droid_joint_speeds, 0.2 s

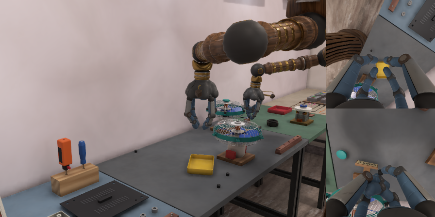R joints 72 72 -109 117 64 -78 -9, 559 -334 151, 7 4 -100, 52 85 7, 0, tips 0 21 146, 16 0 180, 0 -24 108, -14 -1 179. L joints 95 87 -102 140 80 -84 -60, 398 421 297, -1 0 -100, 27 96 -1, 29, tips 0 25 179, 24 0 179, 0 -24 179, -24 0 179. Torso joints 479. Base. Camera -298 1415 653, 65 -72 -24, -74 -67 0

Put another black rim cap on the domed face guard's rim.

[-0.58, 0.21, 0.02, -0.01, 0.27, -0.02, -0.88, 1.00, 0.000, 0.000, 0.000, 0.000, 0.000, 0.000, 0.000, 0.000, 0.000, 0.000, 0.000, 0.000, 0.01, 0.01, 0.01, 0.01, 0.01, 0.00, 0.00, 0.85, 0.000, 0.000, 0.000, 0.000, 0.000, 0.000, 0.000, 0.000, 0.000, 0.000, 0.000, 0.000, -0.004, 0.000, 0.000, 0.00]
